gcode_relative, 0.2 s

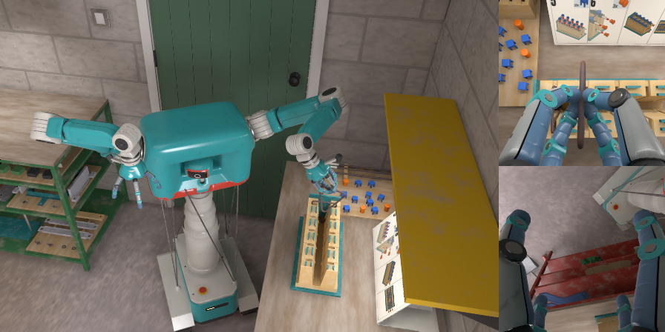R 322 -269 289, 0 0 -100, 0 100 0, 126, tips 0 -73 123, 72 0 123, 0 72 123, -72 0 123. L 479 372 250, 32 50 -81, 88 15 44, 3, tips 0 10 123, 11 0 123, 0 -6 123, -6 0 122. Base. Camera 1494 -293 1287, -74 26 -62, 33 95 1

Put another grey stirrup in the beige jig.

T2 G91 G1 X4.1 Y-14.6 Z-9.0 A0.4 B1.3 C0.2 S0.0
